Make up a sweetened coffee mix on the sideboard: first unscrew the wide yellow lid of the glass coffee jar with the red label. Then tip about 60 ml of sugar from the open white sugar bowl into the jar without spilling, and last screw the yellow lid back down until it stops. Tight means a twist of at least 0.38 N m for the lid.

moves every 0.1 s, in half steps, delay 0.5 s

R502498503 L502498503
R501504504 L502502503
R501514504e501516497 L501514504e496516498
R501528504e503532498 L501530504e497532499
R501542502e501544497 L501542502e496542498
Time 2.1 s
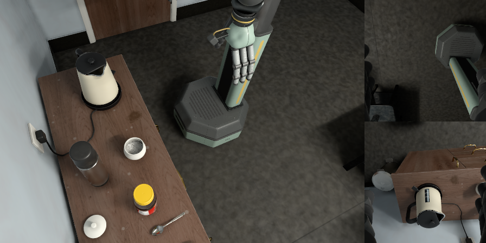C560 R498634466500600500543500410126t500425645i523574647m500574647r477574647e493554542 L548647390500600501457499590126t500576645i523426647m500426647r477426647e620560409

R501550502e494548495 L501548502e497546495
R502550503e495548496 L501548504e497546495
R501544504e499544498 L501544504e498544497
R501538504e502540499 L502536503e497540499
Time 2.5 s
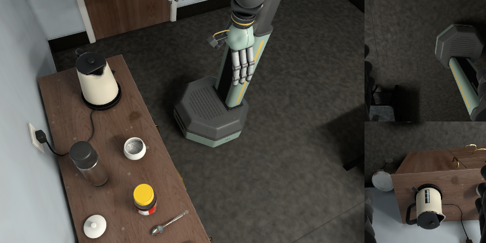C560 R498636466500600500543500410126t500425645i523574647m500574647r477574647e492555542 L548650390500600501457499590126t500576645i523426647m500426647r477426647e620562409

R501538504e501540497 L502536503e497540499
R502538503e501540497 L501536504e497540499
R502536503e501540497 L499538503e497540499
R502534503e503540498 L501534502e497538499
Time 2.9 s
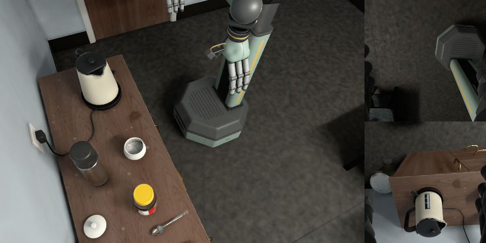C560 R498646466500600500543500410126t500425645i523574647m500574647r477574647e492565542 L548660390500600501457499590126t500576645i523426647m500426647r477426647e620571409

R502528503e506538498 L502528503e498536504
R501514504e507524500 L501514504e498522504
hold
hold
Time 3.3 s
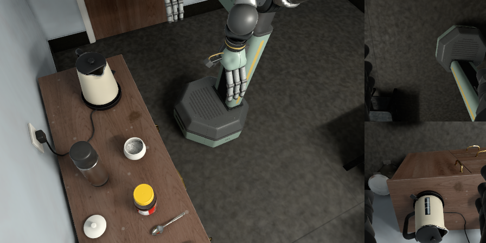C560 R498656466500600500543500410126t500425645i523574647m500574647r477574647e492574542 L548670391500600501457499590126t500576645i523426647m500426647r477426647e620581409

hold
R501502502
hold
R498502497496504501500t500503500i500496500m500496500r500496500 L500500500498494501500
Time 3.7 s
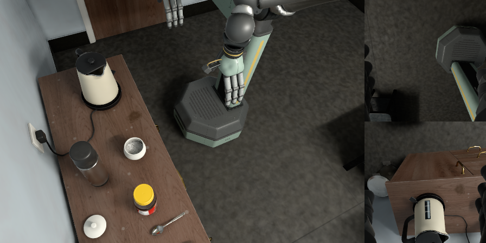C560 R498661466500600500543500410126t500425645i523574647m500574647r477574647e493581542 L548675390500600501457499590126t500576645i523426647m500426647r477426647e620588410

R495502489491508501500t500505500i500495500m500495500r500495500 L499500498498484504500
R489506474485516503500t500508500i500492500m500492500r500492500 L497502495496468508500t500499500i500501500m500501500r500501500
R482512456479526505500t500509500i500491500m500491500r500491500 L493506490494452509500
R475516439471536503500t500510500i500490500m500490500r500490500 L491510484492436513500t500497501
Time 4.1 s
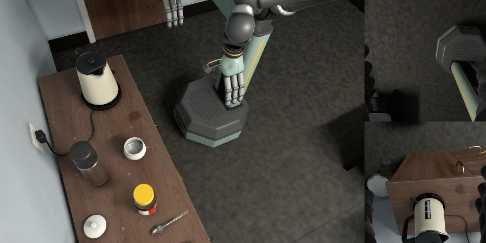C560 R498661466500600500543500410126t500425645i523574647m500574647r477574647e493581542 L548675390500600501457499590126t500576645i523426647m500426647r477426647e620588409

R468520425461544503500t500508500i500490500m500490500r500490500 L486514480492420517500t500499500
R465522417457546501500t500507499i500489499m500489499r500489499 L485514479494410523500
R466524414456548499500t500506499i500491499m500491499r500491499e465542488 L484514477494404526500e517514496
R469520422457542498500t500507500i500496500m500496500r500496500e473538485 L486514476496402529500i500501500m500501500r500501500e513508501
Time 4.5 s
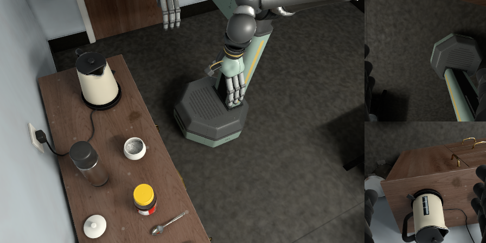C560 R496662462499600494537495407121t500430645i523568647m500568647r477568647e490583543 L547675389497600499445499584126t500576645i523426647m500426647r477426647e621589408

R474516438462534497500t500507499i500498500m500498500r500498500 L484514477501402533500e514524488
R481512455471526496500t500503501i500495501m500495501r500495501 L484516477504404538500t500498500
R489510469481518496500t500498500i500499500m500499500r500499500 L485516474507406539500t500500499
R494504485489510498500t500499500 L485516474509406542500t500498500i500501500m500501500r500501500
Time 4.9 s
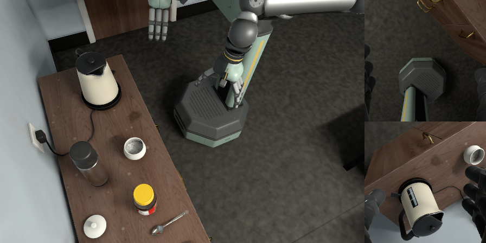C560 R488667443490594467503467406096t500440645i523554647m500554647r477554647e482591541 L543679384486598488406491532126t500574645i523427647m500427647r477427647e626596404

R498500497t500502500i500501500m500501500r500501500 L484516477512408545500t500501500i500500499m500500499r500500499
Rt500510500i500496500m500496500r500496500 L484516477514412549500t500500501i500501500m500501500r500501500
Rt500503500i500501500m500501500r500501500 L484516477517414549500t500499500e511536485
Ri500501500m500501500r500501500 L486516476520414554500t500499500e510532490
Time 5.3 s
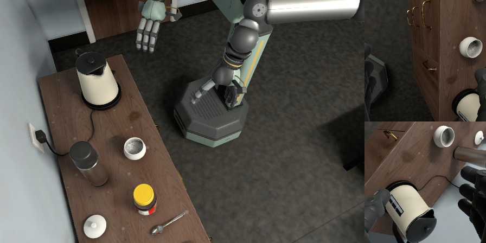C560 R482671429482584448480445419086t500446645i523549647m500549647r477549647e477598538 L539683378475594476414467461126t500573645i523428647m500428647r477428647e629601403

Ri500502500m500502500r500502500 L485516474521416556500t500500499e510530490
L485516474523420559500t500499500i500501500m500501500r500501500e509532492
L486516476526424562500t500500499e508530494
L483516475530426565500t500497501e508526494
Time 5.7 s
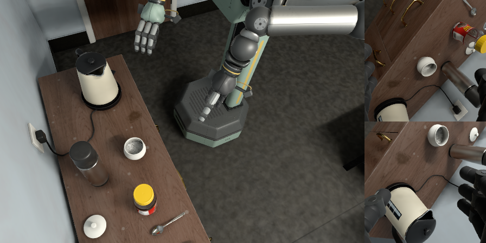C560 R481671428481582446477443421082t500449645i523548647m500548647r477548647e476600537 L535687371464586464473454416126t500573645i523429646m500429646r477429646e633611398

L483516475531428566500t500499500e505522494
L485516474533430570500i500501500m500501500r500501500
L483516475534436571500i500501500m500501500r500501500
L483516475535440573500
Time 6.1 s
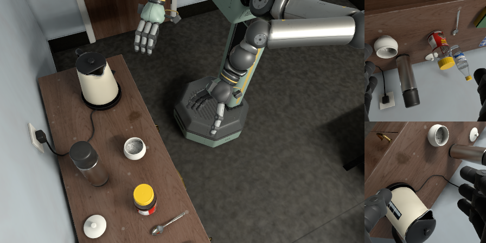C560 R481671428481582446477443421084t500448645i523550647m500550647r477550647e476600538 L530690365455576453545474415125t500572645i523430647m500430647r477430647e635617397

L486516476536442574500
L483516475539446578500
L483516475539450578500
L483516475540456579500t500498501i500501500m500501500r500501500
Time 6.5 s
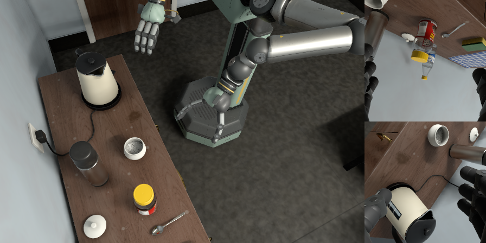C560 R481671428481582446477443421084t500448645i523550647m500550647r477550647e476600538 L526694359447564444583527452122t500570645i523431647m500431647r477431647e637622396

L483514475541460581500t500494502i500503501m500503501r500503501
L482514474543462584500t500498500i500501500m500501500r500501500
L480514475543466584500t500496501i500502501m500502501r500502501
L481514476546470585500t500502500i500499500m500499500r500499500
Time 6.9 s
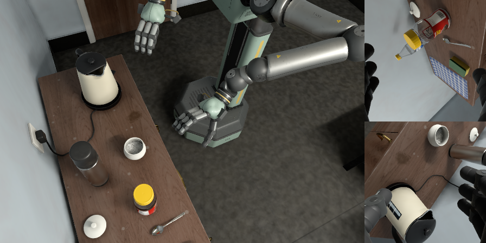C560 R481671428481582446477443421084t500448645i523550647m500550647r477550647e476600538 L522698353441552438568573496122t500571645i523431647m500431647r477431647e638628395

L483514475547474587500t500498500i500501500m500501500r500501500
L483514475545478588500t500496501i500502500m500502500r500502500
L481512476543482584500t500494501i500503500m500503500r500503500
L484510480539486575500t500503498i500499499m500499499r500499499
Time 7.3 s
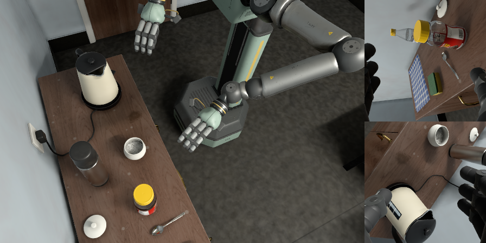C560 R481671428481582446477443421084t500448645i523550647m500550647r477550647e476600538 L518702346436534431501590544117t500567646i523433647m500433647r477433647e635635391

L487508485532490561500t500504498
L492506488524494546500
L495504493516496530500
L497500499507498517500
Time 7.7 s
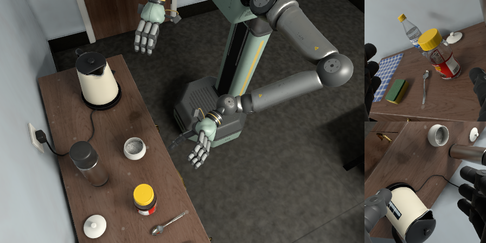C560 R481671428481582446477443421084t500448645i523550647m500550647r477550647e476600538 L513706340433518428443549565113t500565646i523434647m500434647r477434647e628647386

hold
L499498503501500502500
hold
hold
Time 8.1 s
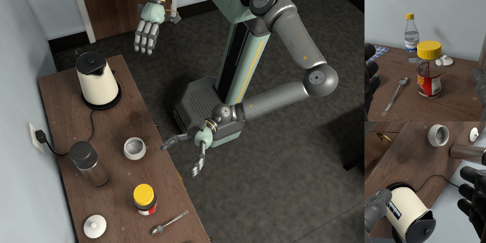C560 R481671428481582446477443421084t500448645i523550647m500550647r477550647e476600538 L511708336433507426426505567117t500568645i523433646m500433647r477433647e621657384

hold
hold
L502496503
R503498505 L503494505
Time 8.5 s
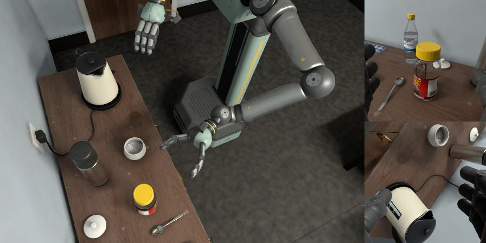C560 R481671428481582446477443421084t500448645i523550647m500550647r477550647e476600538 L510709336433505426425499567118t500568645i523433646m500433646r477433646e620659384

hold
R501496504 L501496504
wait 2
L496508498t500498500i500502500m500502500r500502500
L489520491t500497500
L478536481i500501500m500501500r500501500
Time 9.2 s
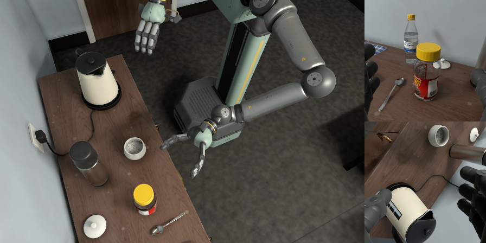C560 R482671428481582446477443421084t500448645i523550647m500550647r477550647e476600538 L511708336433505426425500567118t500568645i523433646m500433646r477433646e620658384

L469550473t500494502i500502501m500502501r500502501
L462566466t500500501i500502500m500502500r500502500
L457574462t500497500i500505500m500505500r500505500
L455576458
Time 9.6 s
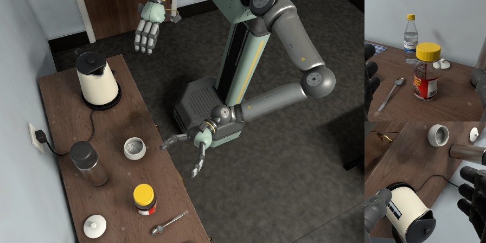C560 R482671428481582446477443421084t500448645i523550647m500550647r477550647e476600538 L510709336433505426425500567117t500568645i523433646m500433646r477433646e620659384

L455572458t500497499i500504500m500504500r500504500
L453560457i500504500m500504500r500504500
L451548453t500498500i500504500m500504500r500504500e436564524
L454532451t500497500e442562528
